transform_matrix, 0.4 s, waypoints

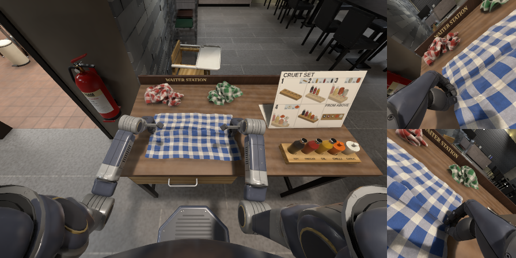R 529 -211 820, 0 0 -100, 100 -1 0, 0, tips 16 36 125, 26 49 125, 7 50 126, -10 43 56, -22 42 51. L 542 226 818, 0 0 -100, -100 1 0, 0, tips 15 -40 125, 22 -53 123, 6 -51 125, -10 -43 56, -22 -42 51. Base. Head 0 54. Camera 106 0 1451, 58 0 -81, 0 -100 0
right matrix: 0.010 1.000 0.000 0.529 1.000 -0.010 0.002 -0.211 0.002 0.000 -1.000 0.820; gripper: 0.000; thumb: 0.016 0.036 0.125; index: 0.026 0.049 0.125; middle: 0.007 0.050 0.126; ring: -0.010 0.043 0.056; little: -0.022 0.042 0.051
left matrix: -0.006 -1.000 -0.004 0.542 -1.000 0.006 0.005 0.226 -0.005 0.004 -1.000 0.818; gripper: 0.000; thumb: 0.015 -0.040 0.125; index: 0.022 -0.053 0.123; middle: 0.006 -0.051 0.125; ring: -0.010 -0.043 0.056; little: -0.022 -0.042 0.051
base: 0.000 0.000 0.000
head: 0.000 0.949

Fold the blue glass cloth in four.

right matrix: 0.010 1.000 0.001 0.530 1.000 -0.010 0.003 -0.211 0.003 0.001 -1.000 0.864; thumb: 0.020 0.075 0.106; index: 0.018 0.033 0.117; middle: 0.004 0.031 0.115; little: -0.021 0.042 0.051
left matrix: -0.006 -1.000 -0.002 0.540 -1.000 0.006 0.004 0.226 -0.004 0.002 -1.000 0.862; thumb: 0.019 -0.076 0.106; index: 0.020 -0.041 0.118; middle: 0.004 -0.033 0.115
